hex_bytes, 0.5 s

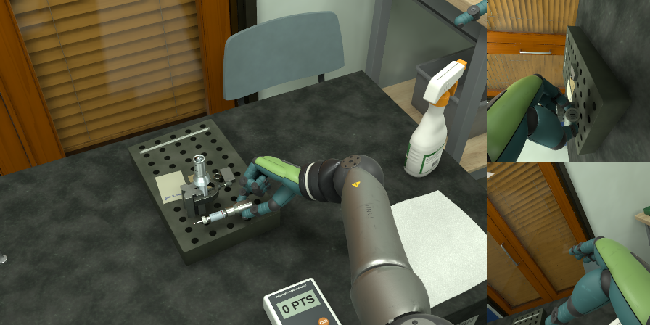R 308 409 776, -93 36 10, 2 -21 98, 96, tips 15 -12 123, 21 106 124, 4 106 125, -13 107 122, -28 104 102. L -21 714 626, -72 67 -19, 38 15 -91, 8, tips 11 -31 124, 16 -62 125, 6 -45 63, -10 -43 56, -22 -41 51. Camera 1643, -2 70 72, 100 3 0

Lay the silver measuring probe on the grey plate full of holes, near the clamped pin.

80080180080080080000080080080080080080080080080080080080080080080083D7F8832800800800FFF800800800800800800800800800800800800800800800
